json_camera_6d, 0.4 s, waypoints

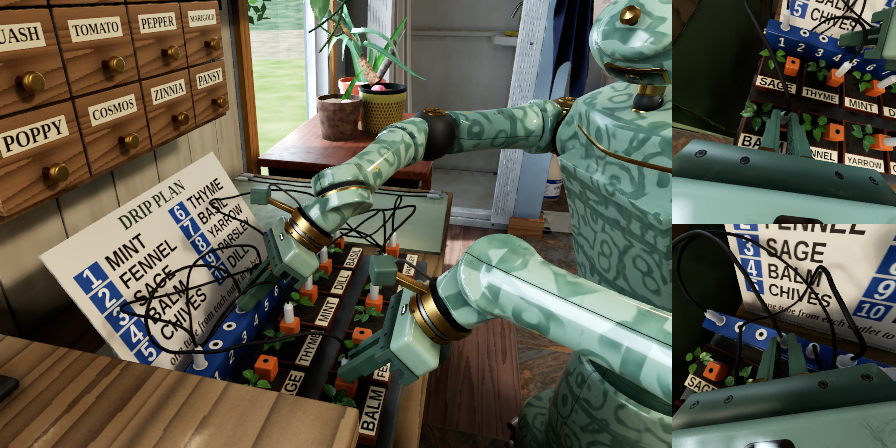R -131 109 699, -67 73 15, -26 -42 87, 11. L 19 170 571, -67 56 48, 26 -43 87, 11. Base. Camera 463, -1 -90 -44
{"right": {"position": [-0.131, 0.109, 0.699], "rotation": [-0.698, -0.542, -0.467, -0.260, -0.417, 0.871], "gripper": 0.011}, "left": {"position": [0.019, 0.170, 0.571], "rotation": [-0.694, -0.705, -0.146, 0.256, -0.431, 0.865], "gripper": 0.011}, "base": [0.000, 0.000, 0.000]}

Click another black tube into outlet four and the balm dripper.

{"right": {"position": [-0.131, 0.113, 0.701], "rotation": [-0.714, -0.525, -0.463, -0.258, -0.418, 0.871], "gripper": 0.000}, "left": {"position": [0.019, 0.174, 0.572], "rotation": [-0.712, -0.689, -0.137, 0.254, -0.435, 0.864], "gripper": 0.000}, "base": [0.000, 0.000, 0.000]}
